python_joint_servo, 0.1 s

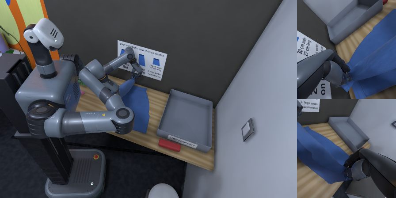R joints 90 22 -71 134 71 -109 133, 303 127 258, -16 6 -98, 98 -10 -17, 0, tips 15 51 121, 25 66 124, 6 67 124, -14 63 121. L joints 6 35 26 107 47 -100 -24, 475 489 140, -16 7 -99, -93 31 17, 1, tips 17 -34 124, 24 -52 125, 6 -52 125, -13 -48 121. Torso joints 668. Base. Camera 379 -615 954, 16 71 -69, 99 -9 14
right.servo_j([1.563, 0.375, -1.231, 2.340, 1.233, -1.895, 2.317])
right.gripper.move(0.000)
right.move_thumb(0.015, 0.051, 0.121)
right.move_index(0.025, 0.066, 0.124)
right.move_middle(0.006, 0.067, 0.124)
right.move_ring(-0.014, 0.063, 0.121)
left.servo_j([0.113, 0.606, 0.446, 1.876, 0.814, -1.746, -0.418])
left.gripper.move(0.001)
left.move_thumb(0.017, -0.034, 0.124)
left.move_index(0.024, -0.052, 0.125)
left.move_middle(0.006, -0.052, 0.125)
left.move_ring(-0.013, -0.048, 0.121)
torso.move(0.668)
base.move(0.000, 0.000, 0.000)

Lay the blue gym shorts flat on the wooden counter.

right.servo_j([1.562, 0.383, -1.233, 2.338, 1.236, -1.886, 2.310])
right.move_thumb(0.022, 0.080, 0.102)
right.move_index(0.024, 0.049, 0.118)
right.move_middle(0.006, 0.054, 0.120)
right.move_ring(-0.014, 0.064, 0.121)
left.servo_j([0.116, 0.607, 0.440, 1.872, 0.809, -1.746, -0.417])
left.gripper.move(0.000)
left.move_thumb(0.022, -0.075, 0.103)
left.move_index(0.022, -0.026, 0.112)
left.move_middle(0.006, -0.041, 0.118)
torso.move(0.669)
